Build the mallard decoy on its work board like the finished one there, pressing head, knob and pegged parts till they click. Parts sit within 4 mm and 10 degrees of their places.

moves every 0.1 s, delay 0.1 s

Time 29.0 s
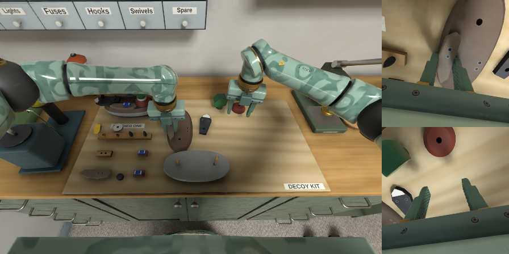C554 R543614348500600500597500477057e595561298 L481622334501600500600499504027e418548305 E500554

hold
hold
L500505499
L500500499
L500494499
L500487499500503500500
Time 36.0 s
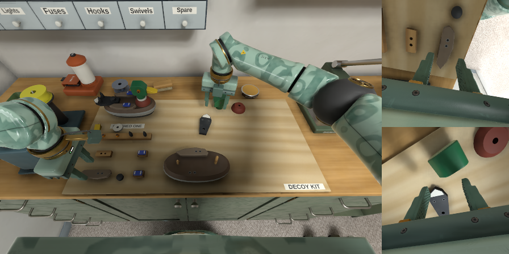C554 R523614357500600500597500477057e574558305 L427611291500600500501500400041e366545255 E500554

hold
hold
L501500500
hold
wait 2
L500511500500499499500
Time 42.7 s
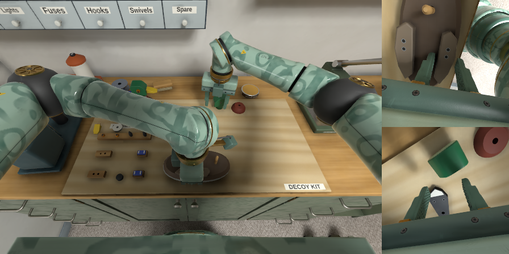C554 R523614357500600500597500477057e574557305 L500612289501600499500499400037e430553306 E500554

L500494500
L500485499500499501500
L493480502
L484483508500500500490
L471489515
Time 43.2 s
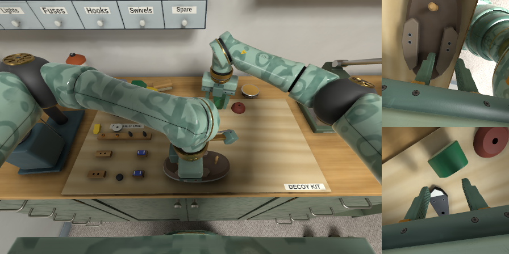C554 R523614357500600500597500477057e573557306 L498606289500600499500499400034e429548307 E500554

L458495521
L451499525e448504483
L450503525500499501500e449508479
L451506525
L451509525
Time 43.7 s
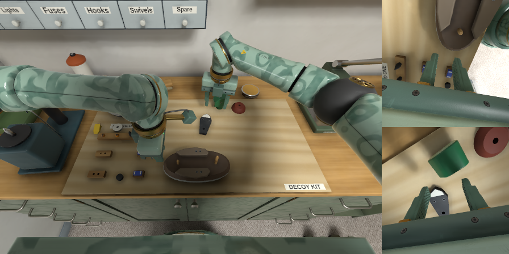C554 R523614357500600500597500477057e574557305 L476605301500600499501499400027e406547300 E500554

L458511522
L469513516
L483510509
L493505503
hold
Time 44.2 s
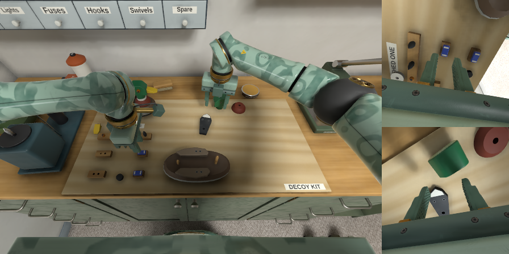C554 R523614357500600500597500477057e574557305 L459611310500600499501499400027e390551289 E500554

hold
L501501499
L501511499
L500522499499499500500
L500526499
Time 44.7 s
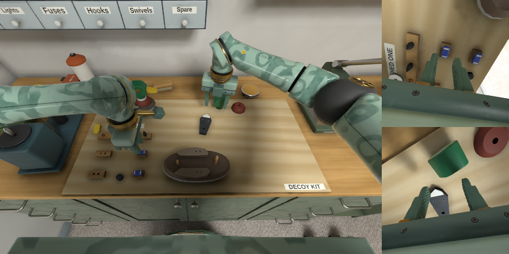C554 R523614357500600500597500477057e574557306 L459614310500600499501499400027e390552289 E500554

L500523499
L500513499
hold
hold
L501500500500500500473
hold
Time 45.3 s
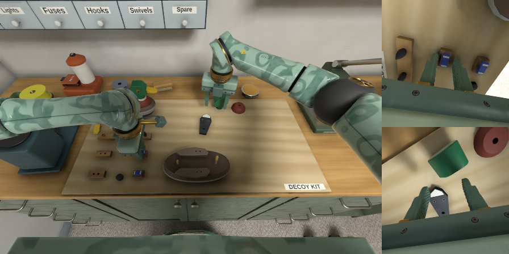C554 R523614357500600500597500477057e574557306 L459622310500600499502499400027e391558288 E500554

hold
L500499499
L500498499
L500491500
L502484500
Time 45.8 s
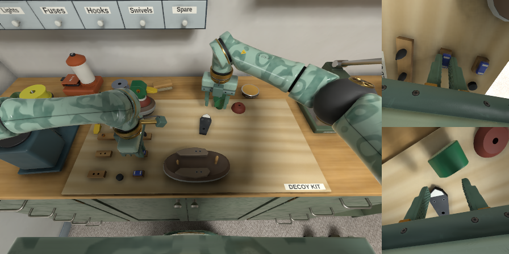C554 R523614357500600500597500477057e574557305 L459622310500600498502498400013e391558288 E500554

L513479498
L526477497501500500500
L538477496
L544479495500501500500
L547481494
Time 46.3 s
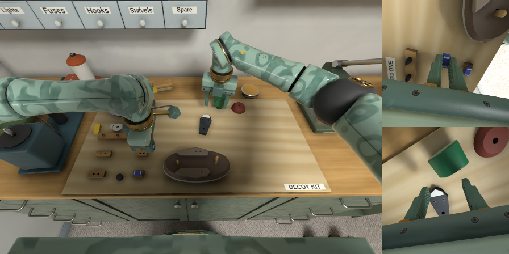C554 R523614357500600500597500477057e574557305 L471610309500600500502500400013e398552295 E500554

L548482494e544490521
L549484494e546491518
L548486494e546491514
L544491494
L537497495501500499500
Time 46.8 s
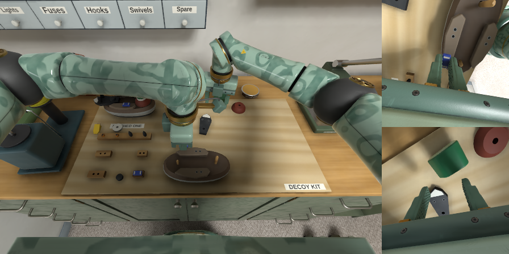C554 R523614357500600500597500477057e574557305 L497602306499600499501499400013e423545306 E500554

L523505497
L509510498
L501508499
hold
hold
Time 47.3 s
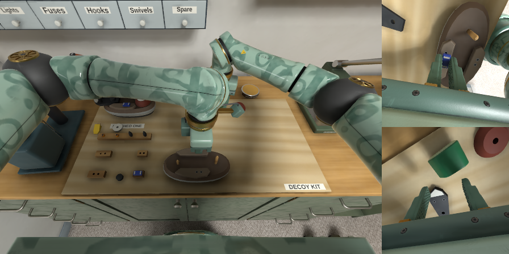C554 R523614357500600500597500477057e574557305 L505605305500600500501500400013e433546308 E500554

hold
L500502500500501501500
L499505500500501502500
L500507499
L500507499
L500508499
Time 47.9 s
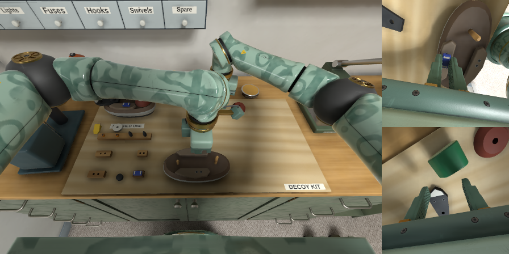C554 R523614357500600500597500477057e574557305 L505607305498600500500500400013e434547308 E500554

L500508500
L500508500
L500510500
L499511499
hold
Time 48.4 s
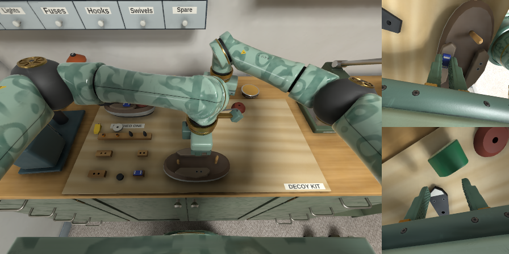C554 R523614357500600500597500477057e574558306 L505609305499600500500500400013e434549308 E500554

hold
R500498495 L500505500
R500496488 L500502500499500501510
R501497478 L500501499
R500499470 L500500499
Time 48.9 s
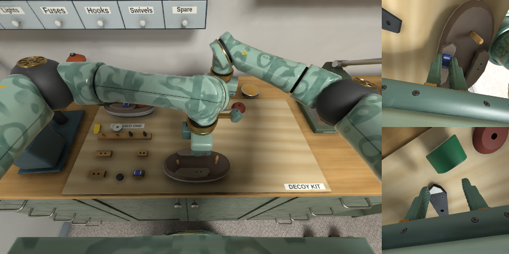C554 R523613355500600500597500477057e576558305 L505609305498600499500499400023e434549307 E500554

R500501473
R500503482 L500498499
R500502492 L500491500
R500501497 L498484500
L486484496e484492500
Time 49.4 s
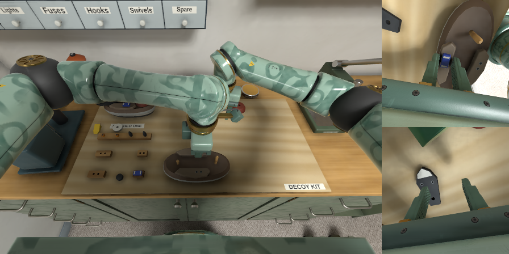C554 R523614344501600500597500477057e582560303 L505608305498600499500499400023e434548308 E500554

L471489491500500499504
L458495488
L450499487
L447504486
L447507485500499500500
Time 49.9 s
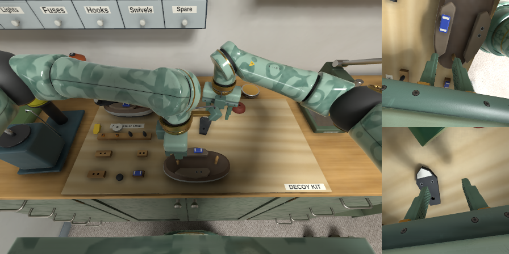C554 R523614344501600500597499477057e583560303 L489603301499600500500500400027e417545305 E500554

L447510485e446510472
L449512486e450513468
L459514489
L472514492
L486509496
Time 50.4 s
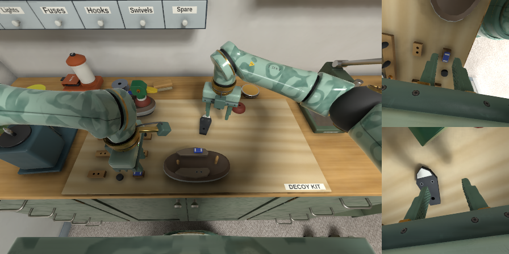C554 R523614344501600500597499477057e583560303 L463608294500600500501500400027e391549290 E500554

hold
hold
hold
L499512498499500499500
L499523497
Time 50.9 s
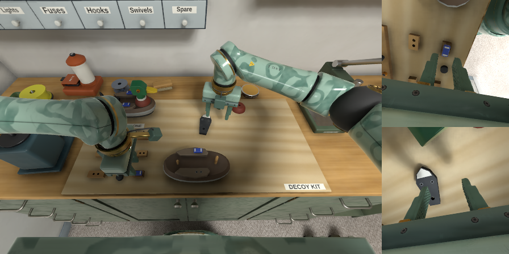C554 R523614344501600500597499477057e582560303 L459611293499600500501500400027e388551287 E500554

L499526498499500499500
L500523500
L500514500
hold
hold
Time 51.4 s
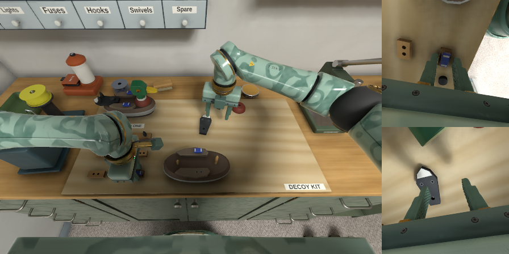C554 R523614344501600500597499477057e583560303 L459622292501600498501498400027e387558285 E500554

L500499499500500500473
hold
hold
hold
L500499500
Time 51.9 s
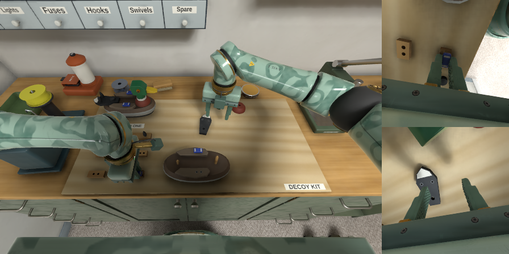C554 R523614344501600500597499477057e583560303 L459622292501600498501498400013e387558285 E500554

L501492500
L503484499
L514479498
L526477498
R500500500500500501500 L538477498501500500500
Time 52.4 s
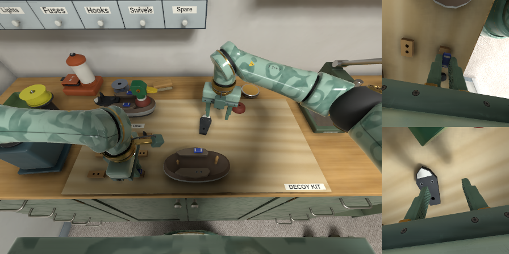C554 R523614344501600500597499477057e583560303 L461616292501600498501498400013e389555287 E500554

L544478497
L547480496
L548482496500500500500
R500499499 L549484496e553489520
L549486496e552491514
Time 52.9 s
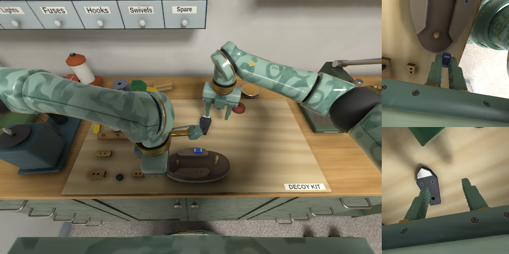C554 R523614344500600500597500477057e583560303 L484605291500600499501499400013e413546303 E500554

L545491496e547494509
L537497496e539498505
L522505498e522504502
L508510500e509509499
L501508500e501508499
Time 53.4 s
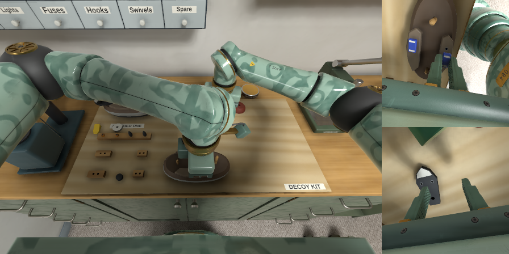C554 R523614344500600500597500477057e582560303 L504602289499600499501499400013e435544308 E500554

L500503499501500500500e500504500
hold
hold
L499502500499500500500
L498506500498500501500
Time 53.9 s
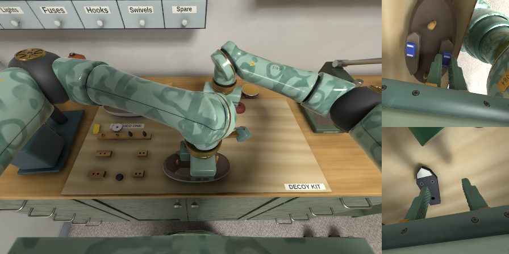C554 R523614344500600500597500477057e583560303 L505604289500600500501500400013e436546308 E500554

L498508500
L499508500
L500508499
L500508499
L500509500
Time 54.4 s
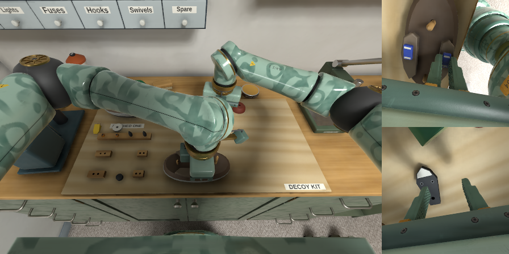C554 R523614344500600500597500477057e583560303 L505608289499600498501498400013e435549308 E500554

L500510500
hold
L500510500
hold
hold
R490498501 L500505500
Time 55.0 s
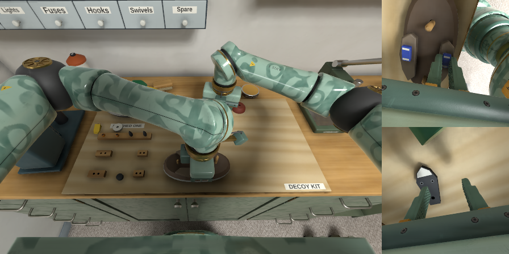C554 R523614344500600500597500477057e583560303 L505609289499600498501498400013e436549308 E500554

R480497501e484492507 L500502500500499500510
R476499500 L500501500
R478501500 L500501500500500500500
R486502499
L500499500
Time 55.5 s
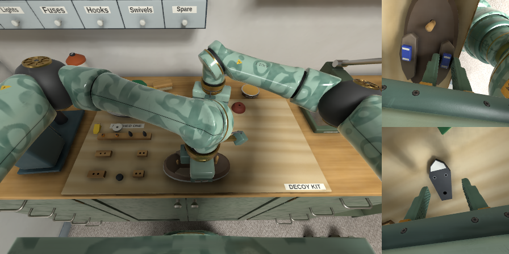C554 R514613344500600500597500477057e575558305 L505609289499600498502498400023e436549308 E500554

L500492500
L498484500
L489484499500497500500
L478488500500494500510
L464494500500492500500e463496495
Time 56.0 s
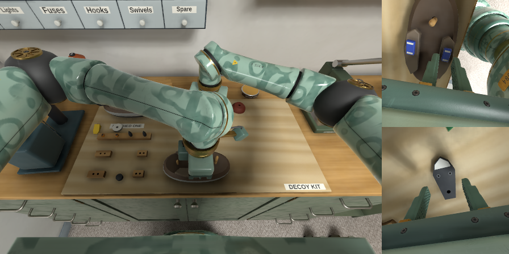C554 R513614344500600500597500477057e574558305 L503604289499600498503498400023e434545308 E500554

L453498501500491500500e451500490
L448501500500490500500e445499486
L448503500500490500500e445500481
L448504501500491501500e445501476
L448504501500491501500e446502470
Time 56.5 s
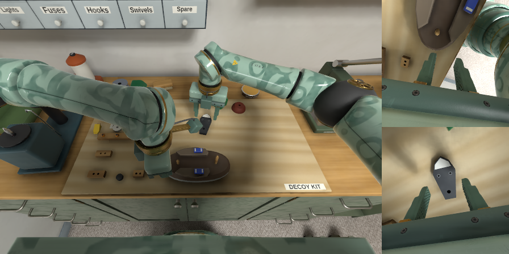C554 R513614344500600500597500477057e574558305 L479603289500600498520498402033e408543302 E500554

L447505500500491501500e447503464
L447507500501491501500
L448508500501491501500
L448508501500491500500
L448510501500490500500
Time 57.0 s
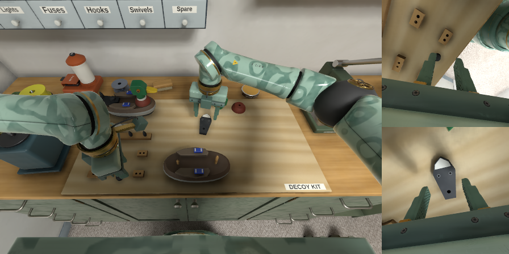C554 R513614344500600500597500477057e574558305 L452606289500600499536499407033e381545281 E500554

L451512500500490501500
L462513499500492501500
L474511500500494501500
L487507500500496501500
hold
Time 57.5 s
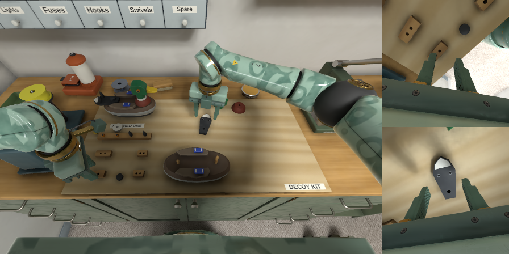C554 R513614344500600500597500477057e574558305 L430612290500600499550499413033e367545258 E500554

L500500500
hold
R500501500
R500510499
R500520498500499499500
R500524498
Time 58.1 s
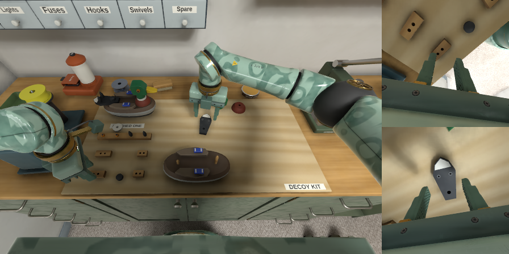C554 R513615344500600500597500477057e574559305 L429613290500600499551499414033e367545257 E500554

R499522499
R500513500
R500504500500500500473
hold
R500500499
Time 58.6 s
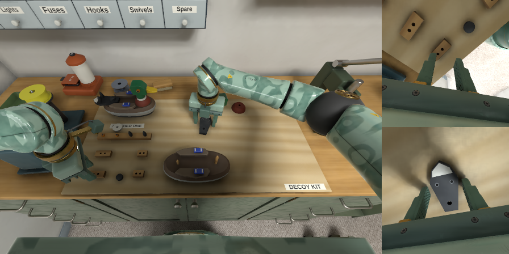C554 R513624343501600500598499478052e573564304 L429613290500600499551499414033e367545257 E500554

hold
R500498499500499500500
R500491499500495500500
R499482498500490500500
R494474492500480500500
R490469485500472500500
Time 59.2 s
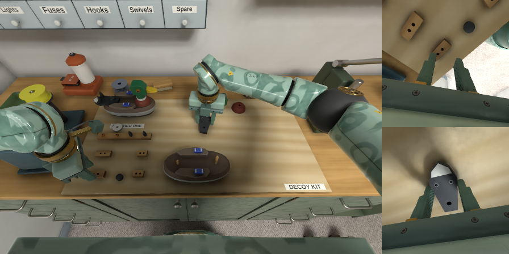C554 R512621343501600500599499486042e573561304 L429613290500600499551499414033e367545257 E500554

R486470478500469500500
R483474472499468500500
R479479469499468500500
R478482467499468500500
R477485465499468500500
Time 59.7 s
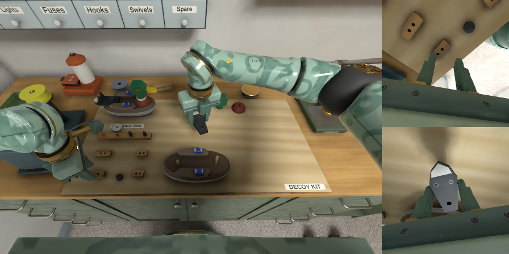C554 R505607331501600500591499540042e573551307 L429613290500600499551499414033e367545257 E500554

R477488464499468500500e486493502
R477491465500468501500
R477493465500468501500
R477495465499468500500
R477497466499468500500
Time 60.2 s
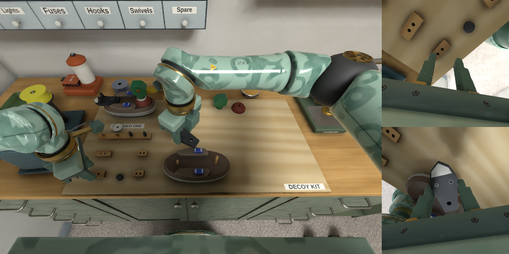C554 R493601312500600501552499585042e565546309 L429613290500600499551499414033e367545257 E500554

R480502469499468500500
R483505474500471501500
R490509483500480501500
R496511493500490500500
R500508499500496500500
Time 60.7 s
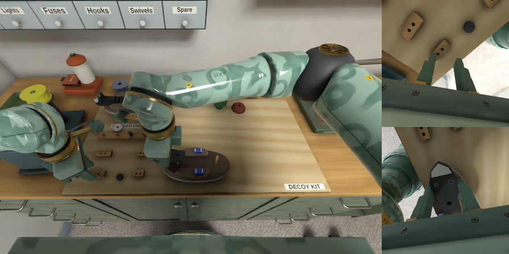C554 R483603298500600500502500600042e555544309 L429613290500600499551499414033e367545257 E500554

hold
hold
hold
R501501499500501500500
R501502499500502500500
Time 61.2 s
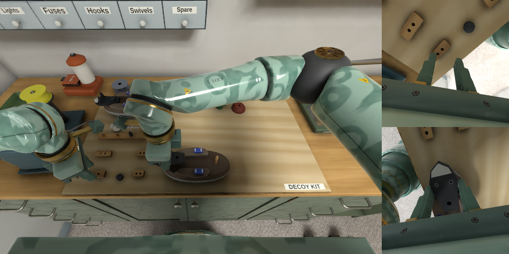C554 R483605298500600500499500600042e554545309 L429613290500600499551499414033e367545257 E500554

R501504499
R500507499
R500510500
R500512500
R500511500
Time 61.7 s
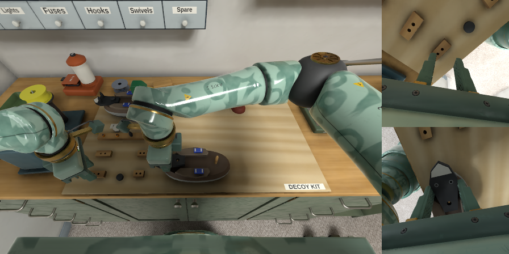C554 R483609297500600500500500600042e554547308 L429613290500600499551499414033e367545257 E500554

R500508499
hold
hold
hold
R500500500500500500500
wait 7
R500500500500500500511
hold
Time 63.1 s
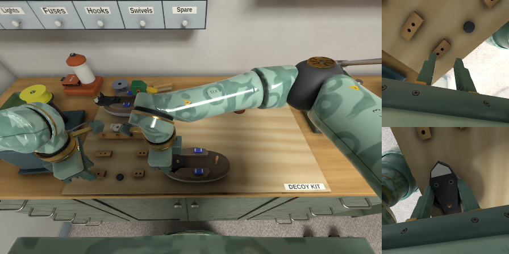C554 R483612297500600501500499600042e554549308 L429613290500600499551499414033e367545257 E500554

hold
hold
hold
R501494499
R501486499499501500500
R507484506499505500500 L504498500501502500500
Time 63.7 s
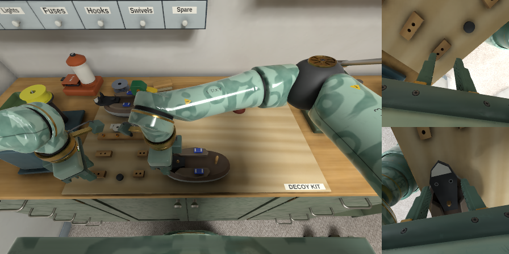C554 R483610297500600500500500600053e554549308 L429613290500600499551499414033e367545257 E500554

R517487517500510500517 L511496500501506500500
R528492528500514500500 L523496500500511500500
R536496535500516500500 L535497500499515500500
R539499539500517500500 L535500500500515500500
R539500539500516500500 L526503500500511500500
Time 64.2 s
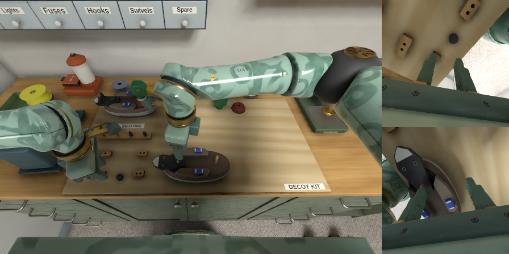C554 R496605310500600500523500597070e566545309 L440612290500600499535500406033e371547266 E500554

R538501538500516499500 L514504499500507500500
R538502538500516499500
R539503539501515499500 L501500500
R539504539501515500500
R539504539501515500500
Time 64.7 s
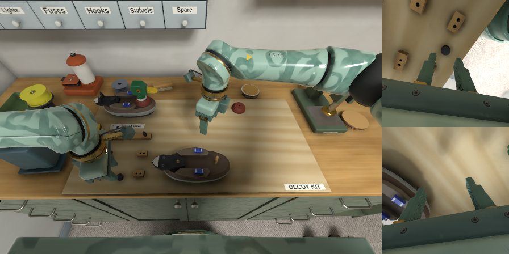C554 R516606331500600500550500587070e582544306 L445613290500600500527500404033e376549274 E500554

R539505538500515499500
R539505538500516499500e509506496
R538506538501516500500e507507497
R538508538501516500500
R538509538501517499500
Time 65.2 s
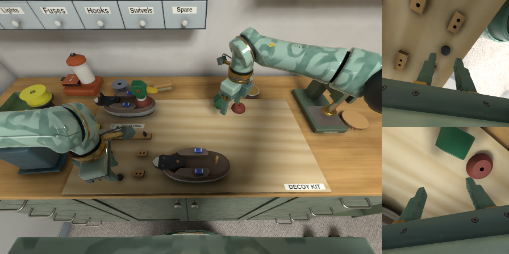C554 R537609352500600500573501569070e589546303 L445613290500600500527500404033e376549274 E500554

R531510530501516499500
R520510520501512500500
R510507510501507500500
hold
hold
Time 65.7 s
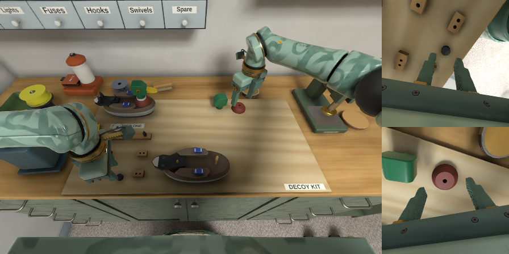C554 R549614364500600500586500551070e587549304 L445613290500600500527500404033e376549274 E500554

R499500500
hold
hold
L499507499
L499518498
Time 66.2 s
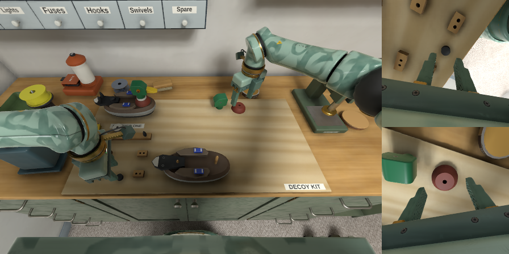C554 R548614364500600500586500551070e587549304 L445613290500600500527500404033e376549274 E500554

L499525498
L500525499501500499500
L500518499
hold
hold
